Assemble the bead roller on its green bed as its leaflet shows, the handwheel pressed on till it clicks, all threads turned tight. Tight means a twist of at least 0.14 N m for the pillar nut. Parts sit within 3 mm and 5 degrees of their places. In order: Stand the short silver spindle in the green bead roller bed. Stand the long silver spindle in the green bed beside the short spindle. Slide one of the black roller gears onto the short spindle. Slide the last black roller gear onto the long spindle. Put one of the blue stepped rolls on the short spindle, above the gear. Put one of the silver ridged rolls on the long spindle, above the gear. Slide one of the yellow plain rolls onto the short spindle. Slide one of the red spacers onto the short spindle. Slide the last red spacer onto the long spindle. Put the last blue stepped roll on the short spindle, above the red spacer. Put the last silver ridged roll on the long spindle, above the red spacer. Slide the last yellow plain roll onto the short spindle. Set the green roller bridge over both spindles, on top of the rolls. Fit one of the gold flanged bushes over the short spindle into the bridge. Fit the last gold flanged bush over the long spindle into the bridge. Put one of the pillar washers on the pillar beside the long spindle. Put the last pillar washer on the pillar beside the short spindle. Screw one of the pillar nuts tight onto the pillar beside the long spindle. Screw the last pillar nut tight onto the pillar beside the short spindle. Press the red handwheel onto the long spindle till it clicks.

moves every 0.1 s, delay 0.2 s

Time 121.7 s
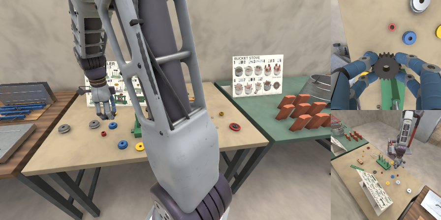C537 R441593369499600500486500599027t520480646i518523646m482523646r482478646e491476306 E444537

R562483518
R559485517
R553487515
R541490513t498521491i501468485m501469486r501531486
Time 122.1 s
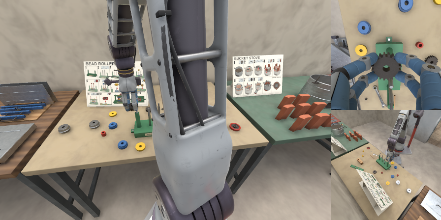C537 R467586376499600500486500599027t520480646i518523646m482523646r482478646e501473302 E445537

R528492509
R515496505
hold
hold
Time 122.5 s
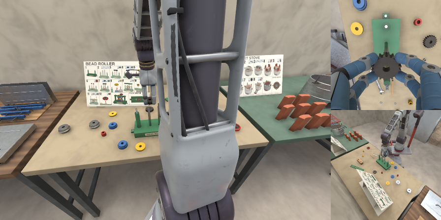C537 R483582380499600500486500599027t519480646i518523646m482523646r482478646e505473301 E445537

R500499501i501469485m501468486r501531486
R500499501
R498502500
R494508499
